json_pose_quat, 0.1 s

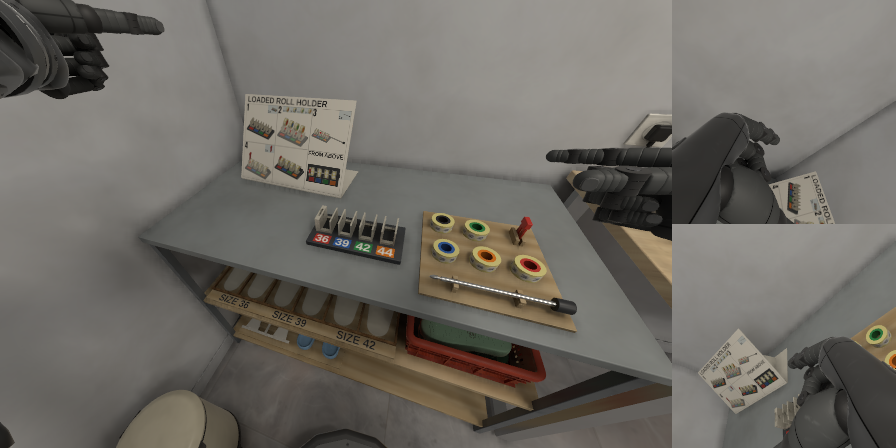R 399 -145 1158, 30 95 -11, 92 -32 -25, 72, tips 15 -12 123, 16 106 124, 6 44 75, -10 41 66, -21 39 60. L 442 360 1268, 100 -5 -8, -5 -100 5, 72, tips 15 12 123, 15 -105 124, 6 -44 75, -10 -40 66, -21 -39 60. Base. Camera 163 21 1267, 71 20 -67, 23 -97 -4
{"right": {"position": [0.399, -0.145, 1.158], "rotation": [0.459, -0.650, -0.363, -0.485], "gripper": 0.072, "thumb": [0.015, -0.012, 0.123], "index": [0.016, 0.106, 0.124], "middle": [0.006, 0.044, 0.075], "ring": [-0.010, 0.041, 0.066], "little": [-0.021, 0.039, 0.060]}, "left": {"position": [0.442, 0.360, 1.268], "rotation": [0.036, 0.734, 0.001, 0.678], "gripper": 0.072, "thumb": [0.015, 0.012, 0.123], "index": [0.015, -0.105, 0.124], "middle": [0.006, -0.044, 0.075], "ring": [-0.010, -0.040, 0.066], "little": [-0.021, -0.039, 0.060]}, "base": [0.000, 0.000, 0.000]}

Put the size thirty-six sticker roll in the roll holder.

{"right": {"position": [0.401, -0.147, 1.156], "rotation": [0.455, -0.652, -0.370, -0.481], "gripper": 0.069, "thumb": [0.015, -0.008, 0.124], "index": [0.016, 0.102, 0.125], "ring": [-0.010, 0.040, 0.067], "little": [-0.021, 0.039, 0.059]}, "left": {"position": [0.441, 0.360, 1.268], "index": [0.015, -0.106, 0.124], "middle": [0.006, -0.043, 0.075], "ring": [-0.010, -0.040, 0.067]}}
